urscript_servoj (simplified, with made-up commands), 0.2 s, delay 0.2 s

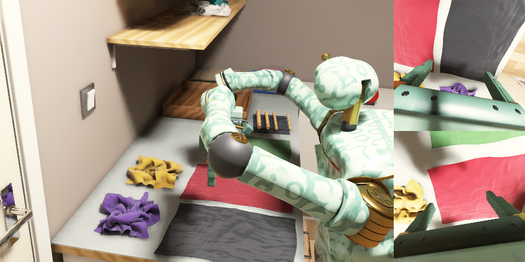R joints 126 61 -95 114 146 -121 2, 474 -287 140, 1 -1 -100, -100 -6 -1, 110. L joints 128 10 -93 93 148 -110 118, 468 -13 164, 0 0 -100, 0 100 0, 110. Torso joints 194. Base. Camera 343 1040 740, 15 -91 -39, -98 -18 3
right: servoj([2.2004, 1.0630, -1.6555, 1.9928, 2.5405, -2.1120, 0.0274])
right: rq_move(0)
left: servoj([2.2356, 0.1768, -1.6168, 1.6251, 2.5822, -1.9183, 2.0606])
left: rq_move(0)
set_torso([0.194])
set_base([0.000, 0.000, 0.0000])

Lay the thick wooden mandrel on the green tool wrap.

right: servoj([2.2005, 1.0649, -1.6552, 1.9939, 2.5406, -2.1120, 0.0266])
left: servoj([2.2364, 0.1754, -1.6169, 1.6250, 2.5828, -1.9184, 2.0617])
set_base([-0.008, -0.032, -0.0002])
